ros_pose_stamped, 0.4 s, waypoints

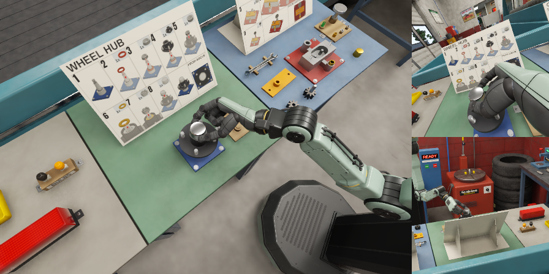R 691 87 138, 52 64 -56, 76 -64 -3, 22, tips 27 28 149, 26 85 150, 8 54 76, -14 51 67. Camera 555 319 709, 18 -35 -92, -87 -49 1
pose: {position: {x: 0.6914, y: 0.0873, z: 0.1378}, orientation: {x: -0.805, y: -0.366, z: -0.418, w: 0.209}}
gripper: {position: 0.0223}
thumb: {thumb_x: 0.0270, thumb_y: 0.0280, thumb_z: 0.1486}
index: {index_x: 0.0257, index_y: 0.0851, index_z: 0.1501}
middle: {middle_x: 0.0082, middle_y: 0.0538, middle_z: 0.0757}
ring: {ring_x: -0.0136, ring_y: 0.0513, ring_z: 0.0673}

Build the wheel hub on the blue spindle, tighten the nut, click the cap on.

pose: {position: {x: 0.6932, y: 0.0884, z: 0.1418}, orientation: {x: -0.809, y: -0.363, z: -0.411, w: 0.210}}
gripper: {position: 0.0069}
thumb: {thumb_x: 0.0245, thumb_y: 0.0680, thumb_z: 0.1337}
index: {index_x: 0.0265, index_y: 0.0465, index_z: 0.1346}
middle: {middle_x: 0.0082, middle_y: 0.0536, middle_z: 0.0760}
ring: {ring_x: -0.0136, ring_y: 0.0513, ring_z: 0.0672}
